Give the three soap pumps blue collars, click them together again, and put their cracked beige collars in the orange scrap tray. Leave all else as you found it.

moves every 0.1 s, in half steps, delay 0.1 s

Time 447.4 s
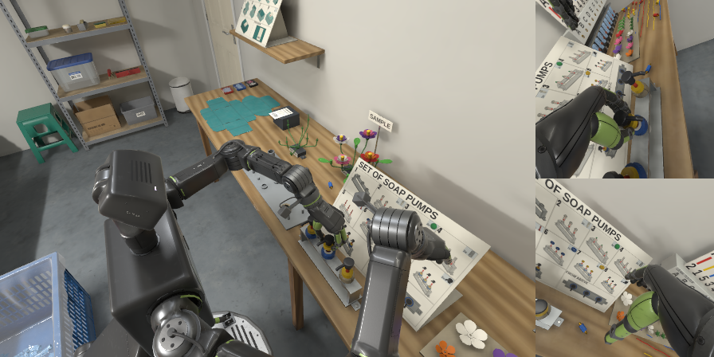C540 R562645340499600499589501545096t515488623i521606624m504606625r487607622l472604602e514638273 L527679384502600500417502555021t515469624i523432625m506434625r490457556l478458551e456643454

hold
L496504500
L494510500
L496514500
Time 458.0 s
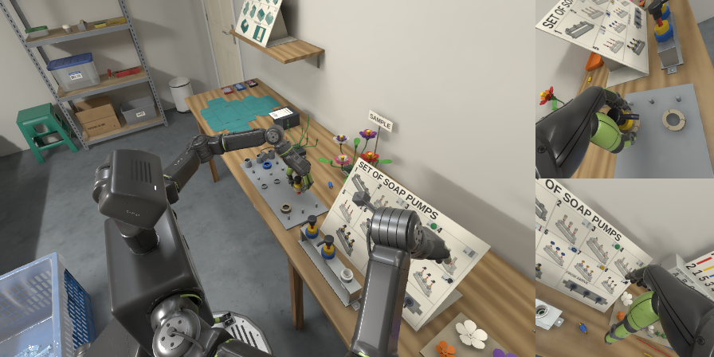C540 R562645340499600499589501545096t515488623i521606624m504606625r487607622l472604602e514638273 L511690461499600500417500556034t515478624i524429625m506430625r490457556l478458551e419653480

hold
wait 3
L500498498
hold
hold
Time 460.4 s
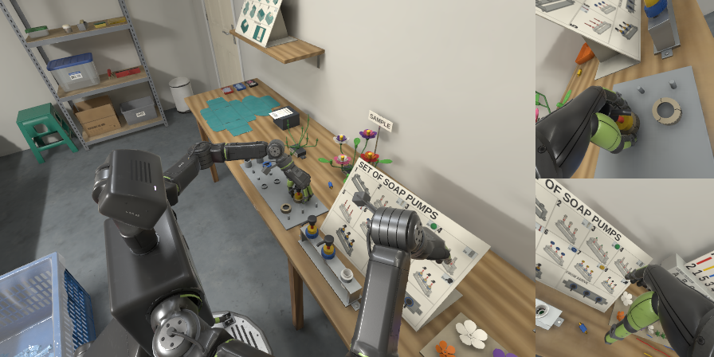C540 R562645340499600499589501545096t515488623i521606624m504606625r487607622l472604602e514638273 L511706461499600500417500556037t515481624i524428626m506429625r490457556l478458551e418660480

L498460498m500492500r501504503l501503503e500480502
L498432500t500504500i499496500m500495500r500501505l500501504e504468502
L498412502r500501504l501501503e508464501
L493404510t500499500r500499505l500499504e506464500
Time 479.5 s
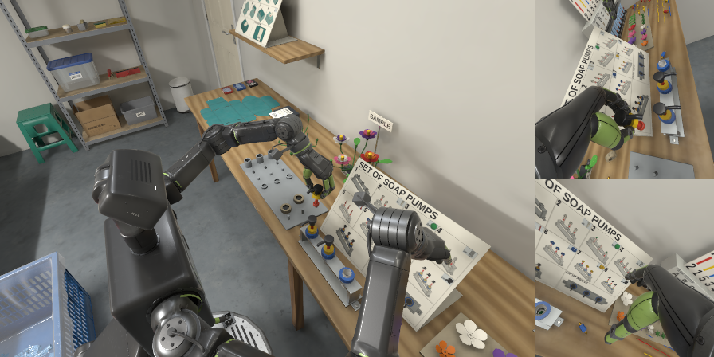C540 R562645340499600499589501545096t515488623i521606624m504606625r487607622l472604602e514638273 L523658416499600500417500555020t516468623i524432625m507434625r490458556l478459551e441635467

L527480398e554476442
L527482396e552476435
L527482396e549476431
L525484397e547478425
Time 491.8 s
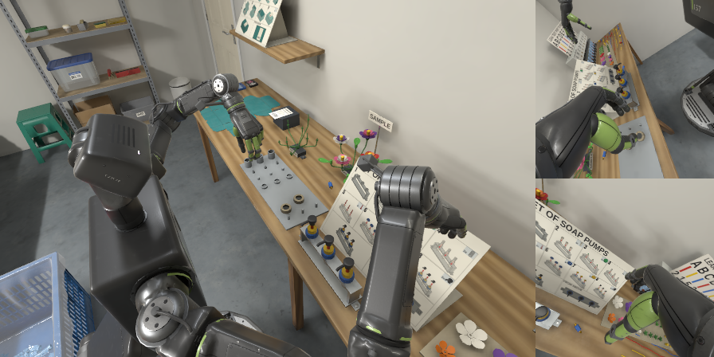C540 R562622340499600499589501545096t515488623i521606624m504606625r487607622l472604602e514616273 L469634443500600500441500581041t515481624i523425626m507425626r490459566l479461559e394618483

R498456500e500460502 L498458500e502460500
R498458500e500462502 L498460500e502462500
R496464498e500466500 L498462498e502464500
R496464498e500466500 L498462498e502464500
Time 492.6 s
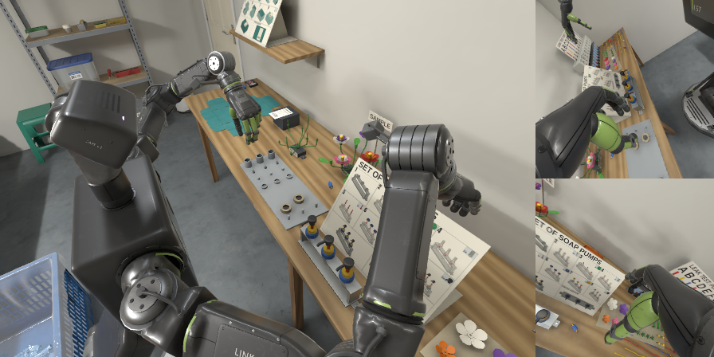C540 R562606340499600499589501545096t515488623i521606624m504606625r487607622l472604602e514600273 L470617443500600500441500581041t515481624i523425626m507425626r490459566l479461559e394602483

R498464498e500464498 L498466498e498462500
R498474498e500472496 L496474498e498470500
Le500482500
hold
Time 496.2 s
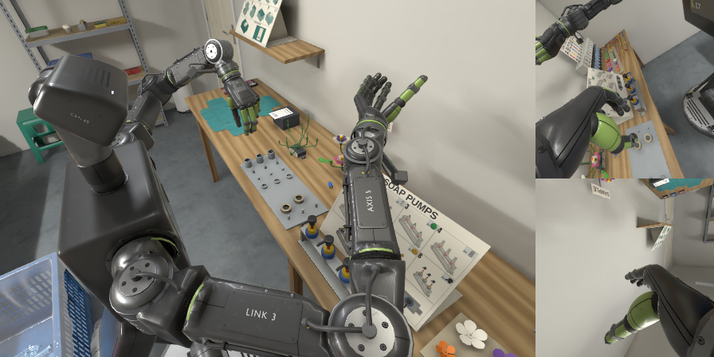C540 R564568399574448543473535590096t515488623i521606624m504606625r487607622l472604602e519596284 L469610443500600500441500581041t515481624i523425626m507425626r490459566l479461559e393594484

R515506493546512593500e504486524
R506514494546514589500e504488524
R500520494544516585500e503482522
R494528494543518583500e503486522
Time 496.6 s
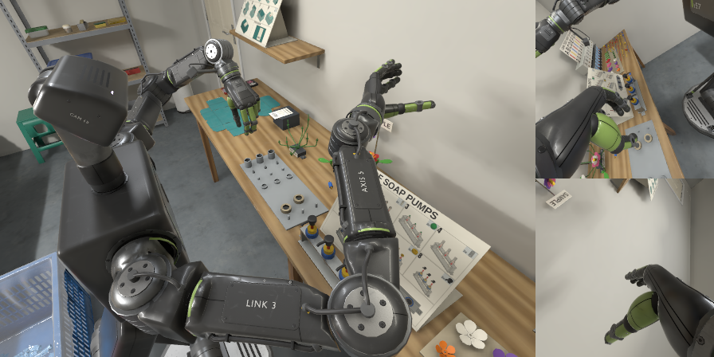C540 R568572398596491526474490596096t515488623i521606624m504606625r487607622l472604602e520592289 L469610443500600500441500581041t515481624i523425626m507425626r490459566l479461559e393594484

R493536491541520583500e503488522
R491546491539526583500e503490522
R491556487533532582500e502490524
R487566485528534584500e502492526
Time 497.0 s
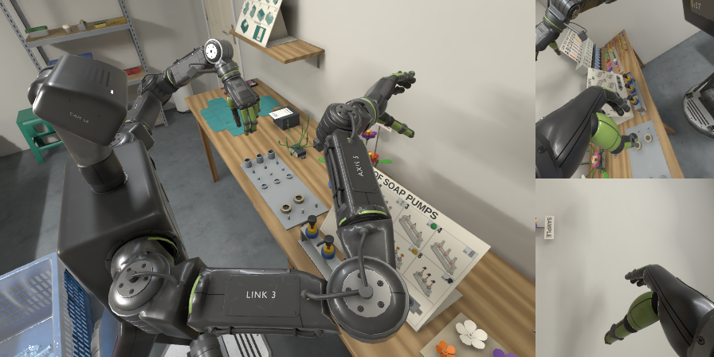C540 R566582396588544515508454589096t515488623i521606624m504606625r487607622l472604602e520589293 L469610443500600500441500581041t515481624i523425626m507425626r490459566l479461559e393594484

R481566483523536580500e502496524
R473564482515536571500e502498526
R469558482510534565500e501494520
R467548484506532557500
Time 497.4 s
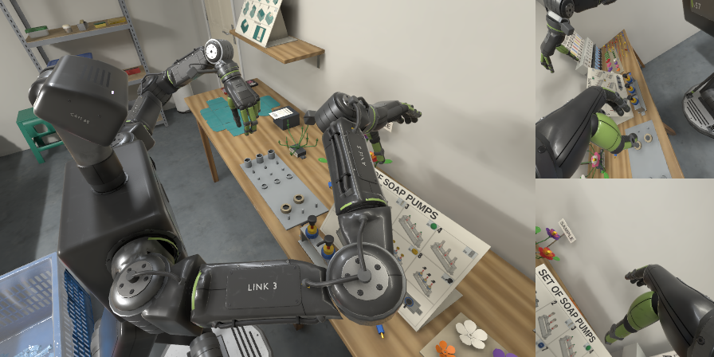C540 R560600392547588506561462569096t515488623i521606624m504606625r487607622l472604602e521589298 L469610444500600500441500581041t515481624i523425626m507425626r490459566l479461559e393594484

R467538484503530548500
R467534484501526542500
R469526486500522534500e499494510
R475520488498518528500e499494510
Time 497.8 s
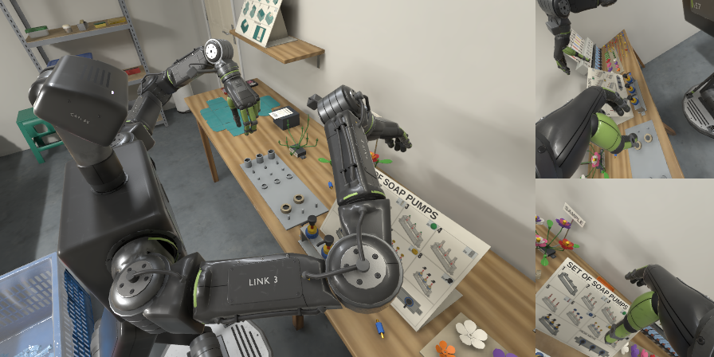C540 R553608389518598502582484555096t515488623i521606624m504606625r487607622l472604602e521589302 L469610444500600500441500581041t515481624i523425626m507425626r490459566l479461559e393594484

R479512491499514522500
R484508493499508516500
R490504493499504508500
hold
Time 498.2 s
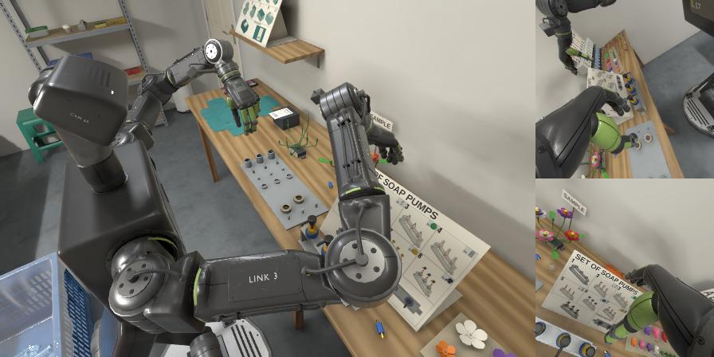C540 R548612388500600500589499545096t515488623i521606624m504606625r487607622l472604602e521588303 L469610444500600500441500581041t515481624i523425626m507425626r490459566l479461559e393594484

hold
R498498496500500500500
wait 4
R498496496
hold
R498496496
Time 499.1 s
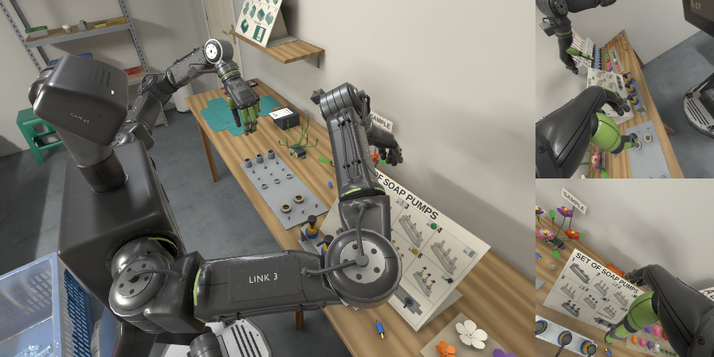C540 R548612387500600500589500545096t515488623i521606624m504606625r487607622l472604602e521588303 L469610444500600500441500581041t515481624i523425626m507425626r490459566l479461559e393594484

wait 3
Ri501500500r500495501
Rm501500500r500472499l501485506
Ri502500500m502500500r501440477l505454502
Rr502441452l507437478
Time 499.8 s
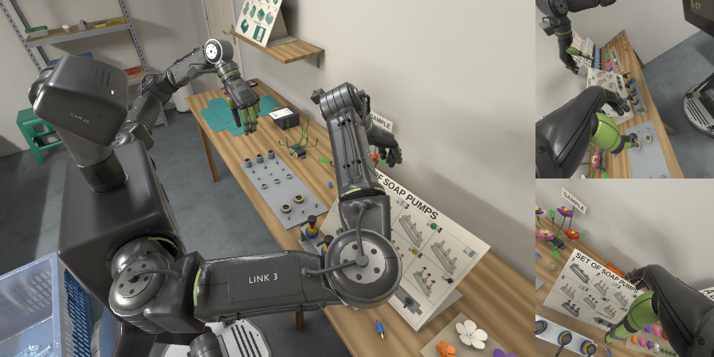C540 R547612387500600500589500545096t515488623i522606624m504606625r487589622l472596606e521588303 L469610444500600500441500581041t515481624i523425626m507425626r490459566l479461559e393594484

Rr504465447l506452454
Rl504480458
Rr500500488l501498479
Rr500500497l500502494
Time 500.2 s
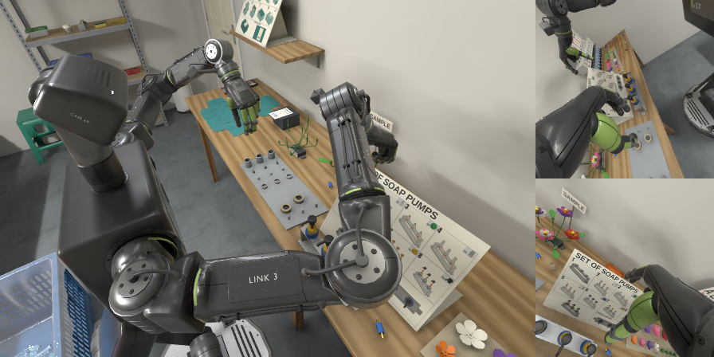C540 R547612387500600500589500545096t515488623i523606624m506606625r490540569l478538567e521588303 L469610444500600500441500581041t515481624i523425626m507425626r490459566l479461559e393594484

Rl500501497 B502499500
B508493500
Rl501500498 B517484500
B528475500
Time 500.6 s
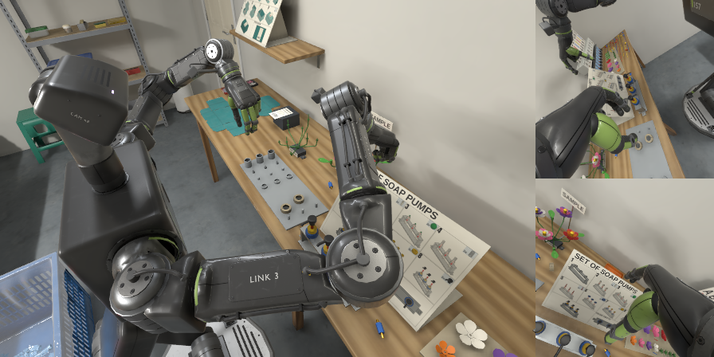C540 R548611387501600500589499545096t515488623i523606624m506606625r490540566l478539561e523588303 L470610444500600500441500581041t515481624i523425626m507425626r490459566l479461559e395594483

B536468499
B543462499
B546459499
B546459500
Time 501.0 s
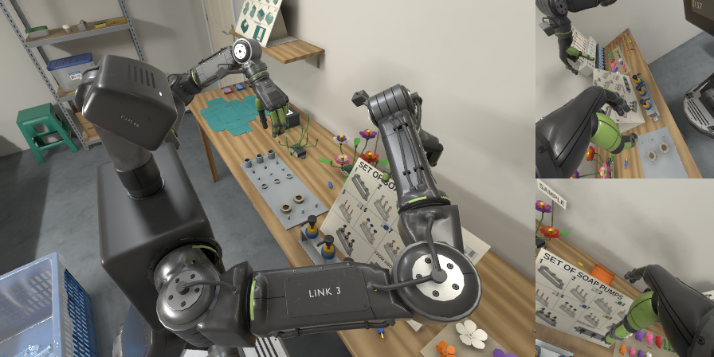C540 R572612380500600500590500545096t515488623i523606624m506606625r490540566l479539560e541588297 L494610437500600500441500581041t515481624i523425626m507425626r490459566l479461559e415594478

B543461500
B539465500
B532472500
B524480500
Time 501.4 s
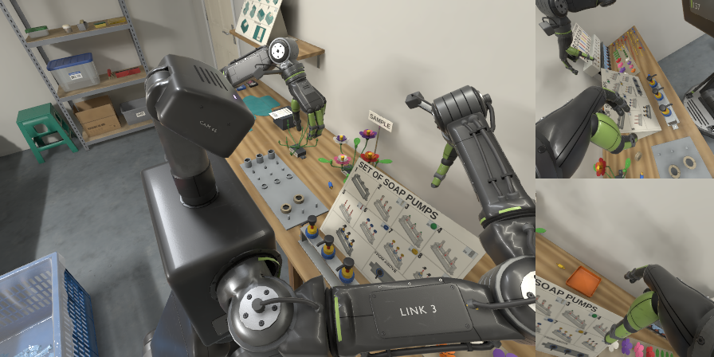C540 R595612374500600500589500545096t515488623i523606624m506606625r490540566l479539560e566588291 L517610430499600500441500581041t515481624i523425626m507425626r490459566l479461559e438594471

B514488499
B504495501
B499497507
B498495516
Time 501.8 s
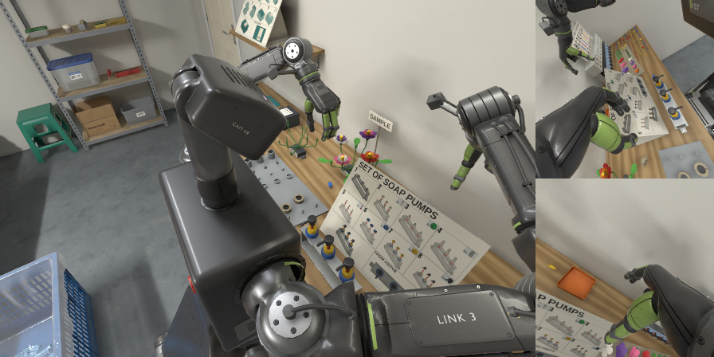C540 R602612372500600500589500545096t515488623i523606624m506606625r490540566l479539560e575588288 L523610429499600500441500581041t515481624i523425626m507425626r490459566l479461559e447594469

B498491525
B497488534
B497484542
B497481549
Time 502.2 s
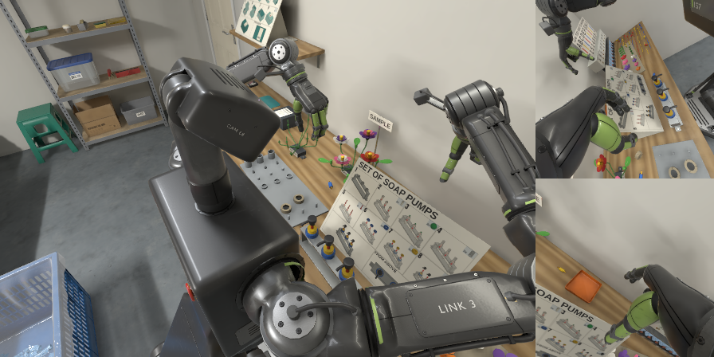C540 R598612380500600500585500552096t515488623i523606624m506606625r490540566l479539560e578588293 L516610430500600500434500575041t515481624i523425626m507425626r490459566l479461559e439594464

B496478556
B496477563
B496475569
B495473573
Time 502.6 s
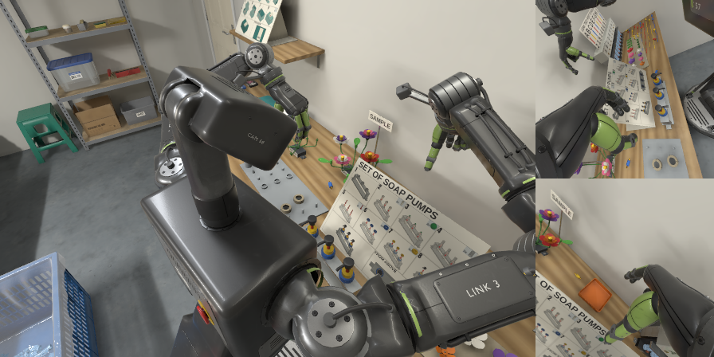C540 R592612393500600500575500566096t515488623i523606624m506606625r490540566l479539560e587588304 L502610428500600500422500563041t515481624i523425626m507425626r490459566l479461559e421594450

B495471576
B495469580
B496469582
B495469584
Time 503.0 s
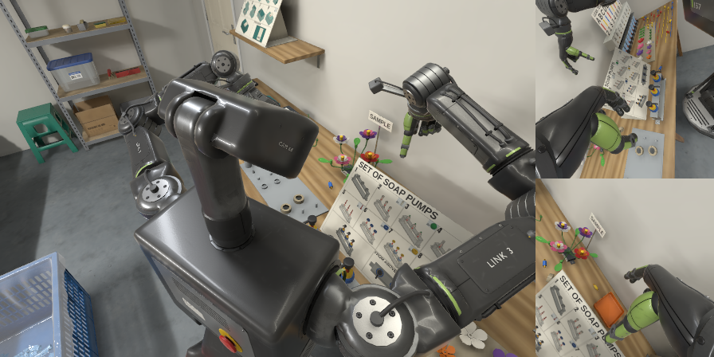C540 R581612408500600500560500580096t515488623i523606624m506606625r490540566l479539560e595588321 L486610424500600500411500546041t515481624i523425626m507425626r490459566l479461559e401594426

B495469583
B495469581
B496470579
B496471576
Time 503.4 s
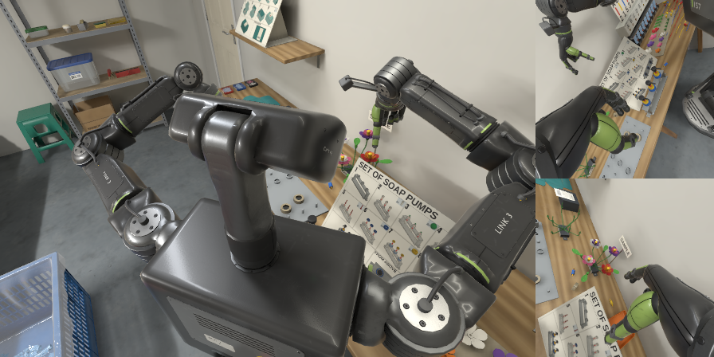C540 R565612422500600500538500592096t515488623i523606624m506606625r490540566l479539560e600588342 L469610414500600500402500522041t515481624i523425626m507425626r490459566l479461559e385594395

B496472573
B496474568
B496477563
B496480555
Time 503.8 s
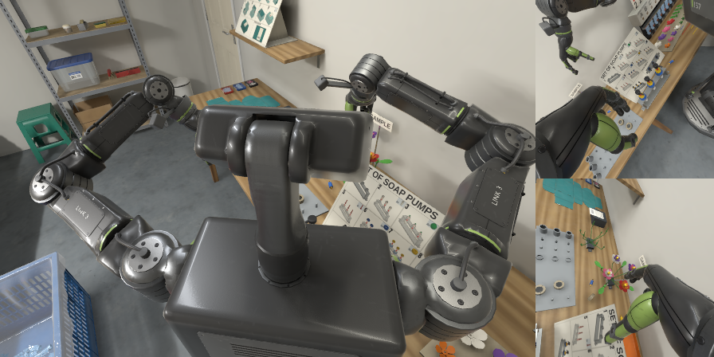C540 R546612432500600500515500599096t515488623i523606624m506606625r490540566l479539560e600588360 L455610401500600500400500498041t515481624i523425626m507425626r490459566l479461559e379594365

B496482548
B497484541
B498487533
B498491524
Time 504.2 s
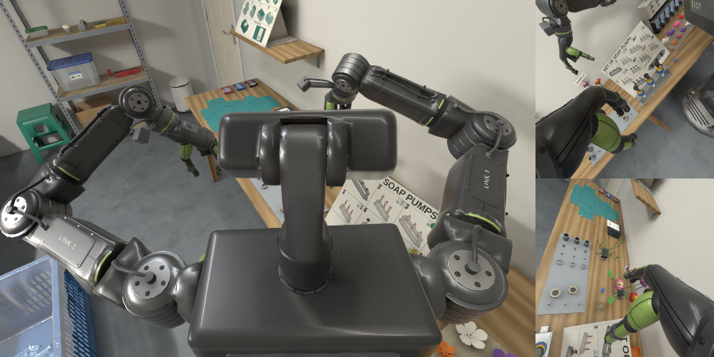C540 R534612435500600500501500600096t515488623i523606624m506606625r490540566l479539560e597588373 L448610392500600500401500484041t515481624i523425626m507425626r490459566l479461559e378594344

B499495516
B499498507
hold
hold
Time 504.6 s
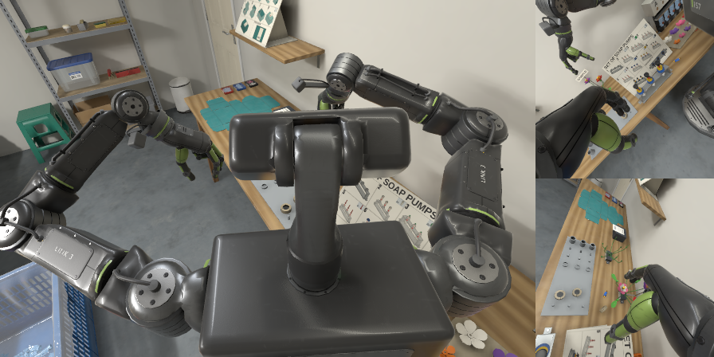C540 R531612436500600500497500600096t515488623i523606624m506606625r490540566l479539560e596588377 L447610389500600500402500480041t515481624i523425626m507425626r490459566l479461559e378594337

hold
hold
R502494500t500504501i501494501m500495500
R498496504500502500500t500512501i501485501m500488500
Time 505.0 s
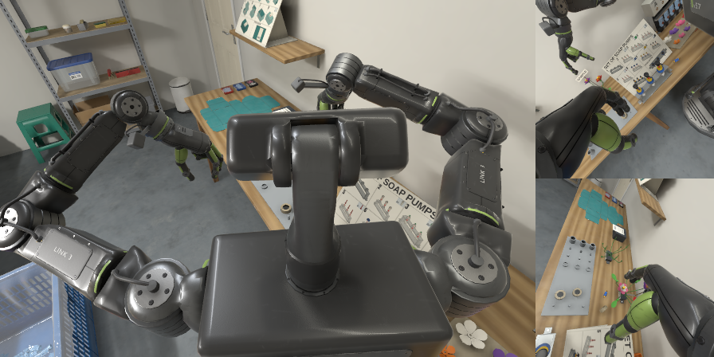C540 R531612436500600500497500600096t515488623i523605624m506606625r490540566l479539560e596588377 L447610389500600500402500480041t515481624i523425626m507425626r490459566l479461559e378594337

R489520509500504500500t500511501i500486501m500488500
R483552517500508500500t500513500i500488500m500488500
R478580527500510500500t500512500i500489500m500488500
R476592530500512500500t500513500i500490500m500488500
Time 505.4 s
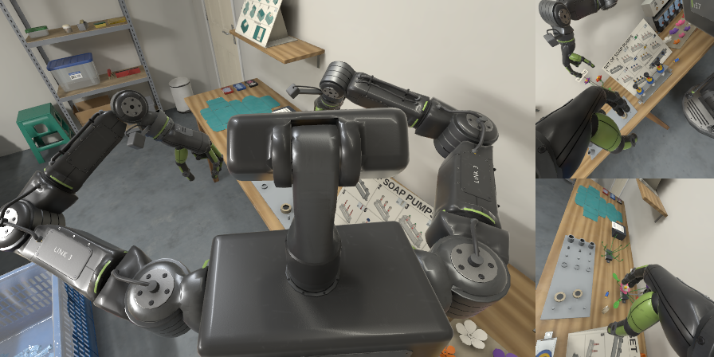C540 R528619439500600500501500600073t515502624i524588626m506592625r490540566l479539560e593590378 L447610389500600500402500480041t515481624i523425626m507425626r490459566l479461559e378594337

R474598530502512500500t500506500i500496500m500494500
R474596530502512500500t500505500i500497500m500495500e465540516
R474596528500510500500m500499500
R474594528502510500500t500513499i499492499m500493499r500501498l500500498
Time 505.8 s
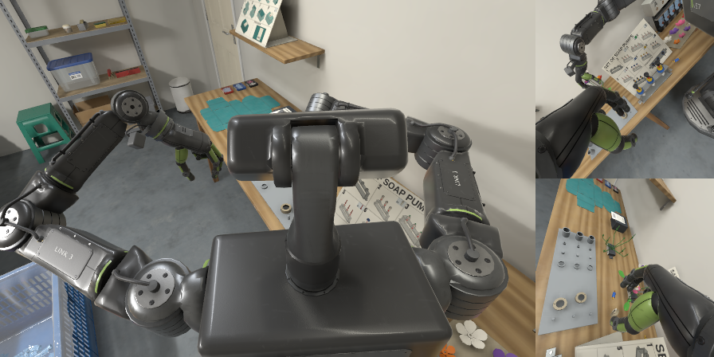C540 R522640447500600500510500600055t515512624i524581626m506582625r490540566l479539560e586599382 L447611389500600500402500480041t515481624i523425626m507425626r490459566l479461559e378594337

R474596530502512500500t500505500i500497500m500497500r500501500l500500499
R476598528500512500500t500499500i500501500m501499500l500500501
R478600525500510502500r500500501l500500501e452550505
R483600521502508502500e452548503
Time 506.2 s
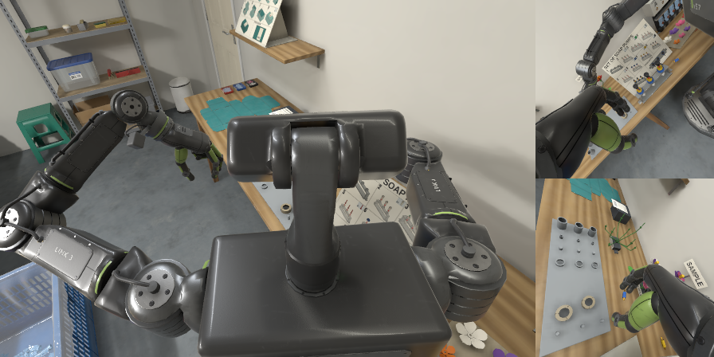C540 R516662453500600499518501598047t515517624i524578625m506579625r490541566l479539559e576610385 L447610389500600500402500480041t515481624i523425626m507425626r490459566l479461559e379594337

R487602517502508500500e452548499
R489604513502506500500
R491602509502504500500
R496596504
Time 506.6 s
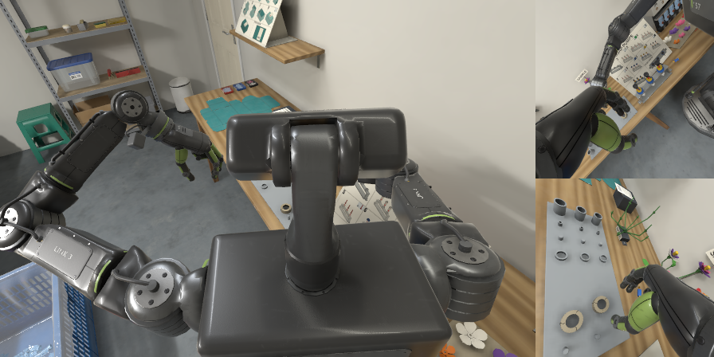C540 R513684458500600500523500597051t515514624i524580625m507580625r490540566l478539559e566621385 L447610389500600500402500480041t515481624i523425626m507425626r490459566l479461559e378594337

R500572500
R502546498
R502520498
R502508498
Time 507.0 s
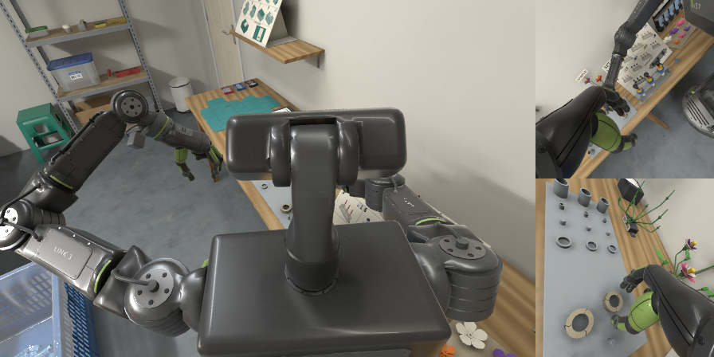C540 R512699458500600500523500597051t515514624i524580625m507580625r490540566l478539559e560629382 L447610389500600500402500480041t515481624i523425626m507425626r490459566l479461559e378594337

R502502498
hold
hold
hold
R500504502
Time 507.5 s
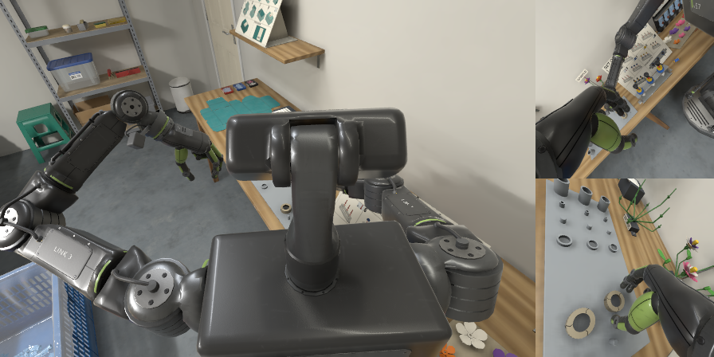C540 R512699458500600500523500597051t515514624i524580625m507580625r490540566l478539559e560630382 L447610389500600500402500480041t515481624i523425626m507425626r490459566l479461559e378594337

R500512506
R500518502
R500518500500502500500
R500518498
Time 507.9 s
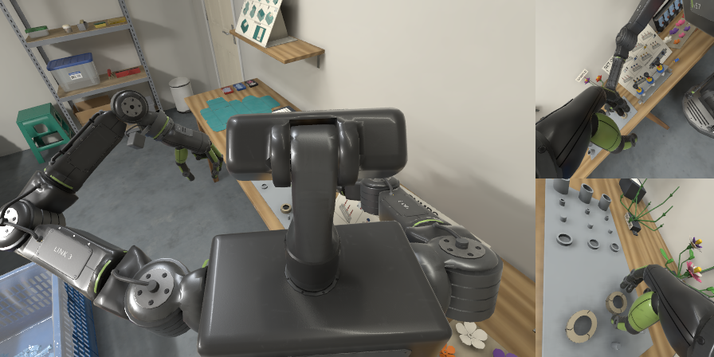C540 R512702459500600500523500597051t515514624i524580625m507580625r490540566l478539559e557631381 L447610389500600500402500480041t515481624i523425626m507425626r490459566l479461559e378594337

R502516496
R504510496
R502504498
hold
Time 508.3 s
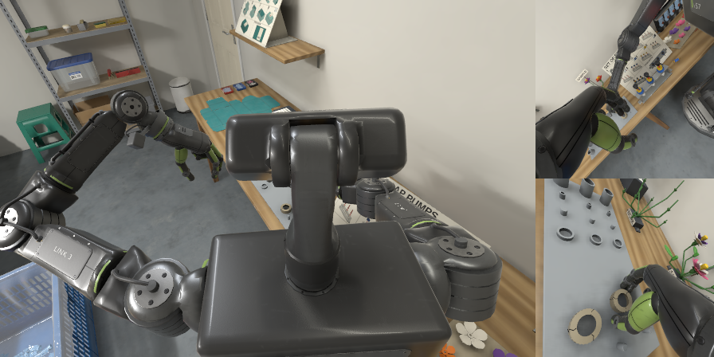C540 R512706459500600500524500597051t515514624i524580625m507580625r490540566l478539559e555633381 L447610389500600500402500480041t515481624i523425626m507425626r490459566l479461559e378594337

hold
Rm499501500
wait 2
R502496498
R500494498t500503500i500497500m500496500
Rt500509500i500496500r500500499
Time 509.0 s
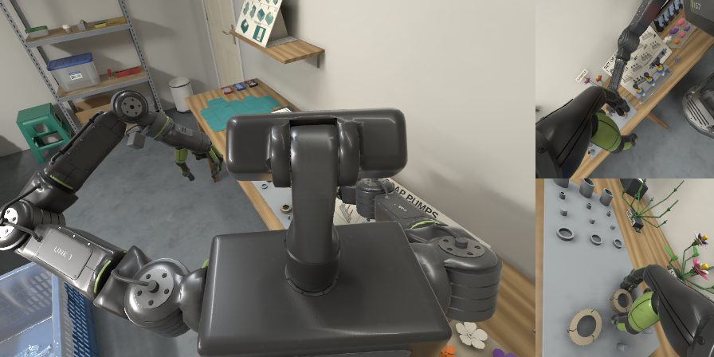C540 R511706460500600500524500597051t515514624i523580625m506580625r490540566l478539559e554633380 L447610389500600500402500480041t515481624i523425626m507425626r490459566l479461559e378594337

R502494498t501518498i499492499m500492499r500500497l501500497
Rt500501500i500499500m501500500r500500501l501500500
Rm501501500r500500501
Rt500501500i500499500m500499500
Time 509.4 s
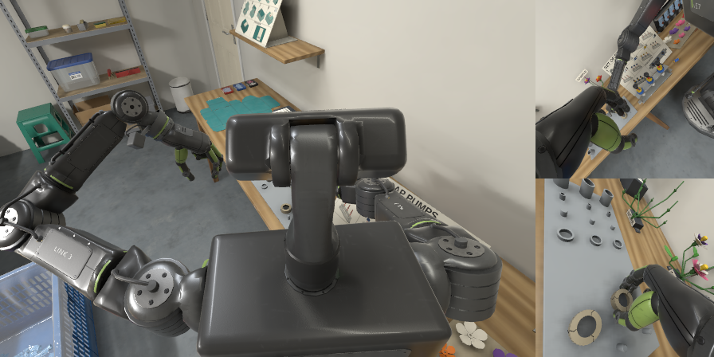C540 R511705460500600500524500597037t515523624i523575625m506575625r490540564l479539558e555633381 L447610389500600500402500480041t515481624i523425626m507425626r490459566l479461559e378594337

Rt501512498i500494499m500494499r500500498l500500499
Rt502522495i499490498m499490498r500500497l500500497
Rt500501500i500499500m500499500r500500501l500500501
Rt500508498i500495499m500496499r500501500l501500500
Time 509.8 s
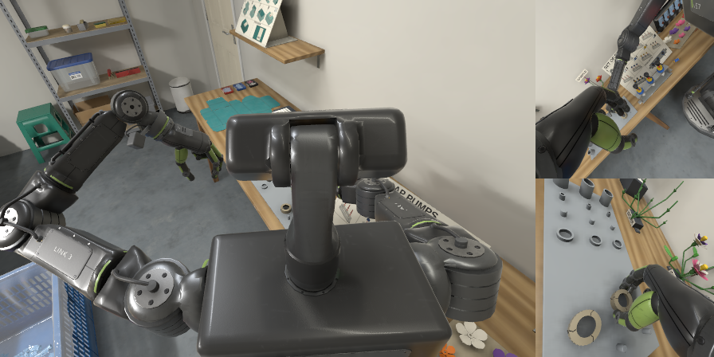C540 R511705460500600500524500597036t516523624i523574625m506575625r490540565l479539559e555633381 L447610389500600500402500480041t515481624i523425626m507425626r490459566l479461559e378594337

Rt501516496i499491499m500492498r500501498l500501498
R502494496t501521494i499489498m500490497r500500497l501500497
R502478496r500500497l500500497e506484506
R502456498t501521495i499489498m500489497r500500497l500500498
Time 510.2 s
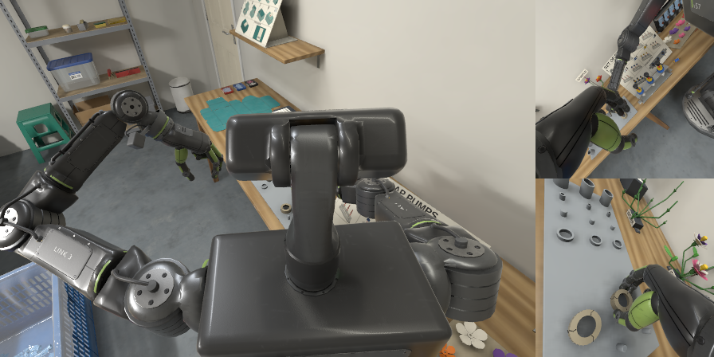C540 R511705460500600500524500597035t515524624i524573625m506574625r490541563l479540556e555633381 L447610389500600500402500480041t515481624i523425626m507425626r490459566l479461559e378594337

R502426498l500500498
R502404498r500500497l501501498
R502390498
R502388498t502521494r500501497l500501498e519444513
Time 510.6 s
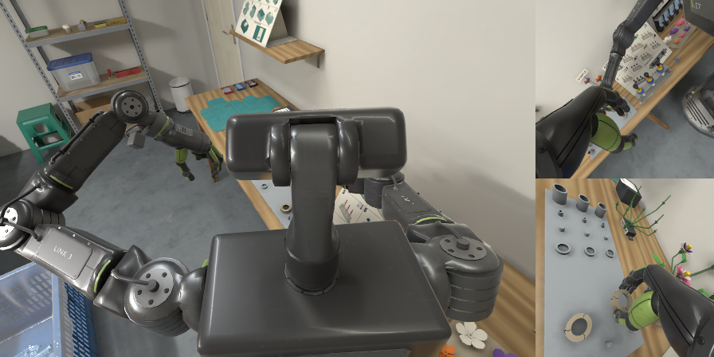C540 R511691460500600500524500597034t515524624i524573625m506574625r490541560l479540554e560626383 L447610389500600500402500480041t515481624i523425626m507425626r490459566l479461559e378594337

R502388498e513440513
R500388498e509440509
R502388498r499501499l500501499
R502388498
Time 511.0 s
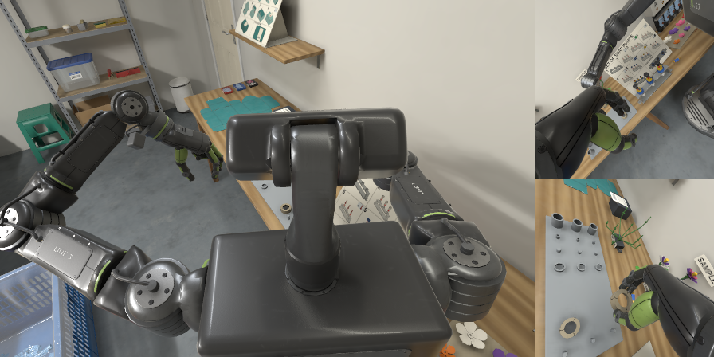C540 R511668459500600500524500597034t515524624i524573625m506574625r490542557l479541552e565613386 L447610389500600500402500480041t515481624i523425626m507425626r490459566l479461559e378594337

R506390496
R513390493500498500500
R531398486500494500500e530448496
R552410477500490500500
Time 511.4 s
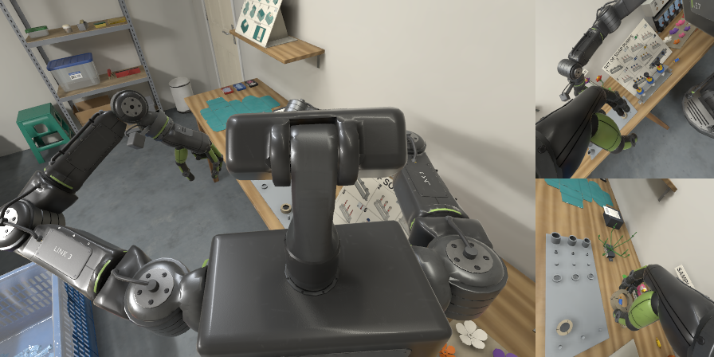C540 R512647459500600500524500597034t515524624i524573625m506574625r490542557l478542551e567602386 L447610389500600500402500480041t515481624i523425626m507425626r490459566l479461559e378594337

R576436469500488500500
R595462462500486502500
R603486459500484502500
R605502457498482500500e605510457
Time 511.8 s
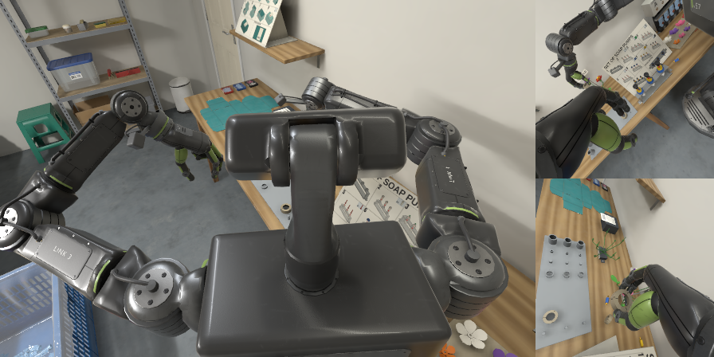C540 R527630453500600501515499599034t515524624i524573625m506574625r490542557l478542551e584596383 L447610389500600500402500480041t515481624i523425626m507425626r490459566l479461559e378594337

R603510457498482500500e602512449
R603508457500484500500e594512442
R603508457500484500500
R603510457498482500500
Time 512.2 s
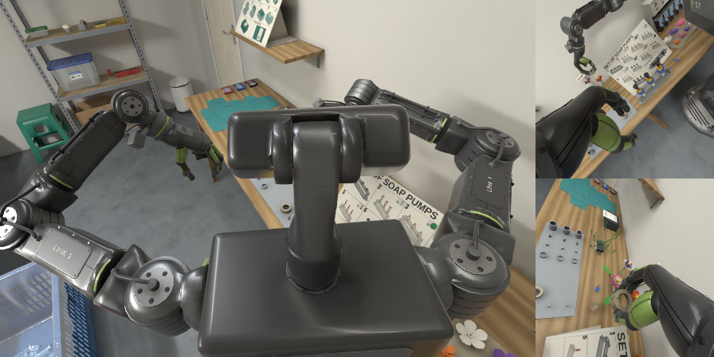C540 R549631444500600501502499600034t515524624i524573625m506574625r490542557l478542551e607599371 L447610389500600500402500480041t515481624i523425626m507425626r490459566l479461559e378594337

R603506457500482500500
R603510457500484500500
R603510457498484500500
R603510457498482500500
